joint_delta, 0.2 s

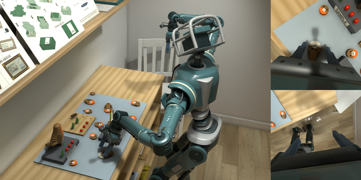R joints 4 123 30 119 -45 99 -139, 287 -302 1187, 0 0 -100, 0 -100 0, 110. L joints 113 103 -126 130 -131 79 84, 339 482 903, 30 36 -88, 77 -64 0, 64. Torso joints 384. Base. Camera -300 1431 1979, 37 -76 -53, -89 -45 2

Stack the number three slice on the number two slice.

R500501500499501500500500 L468493500491485470511500 B500500500
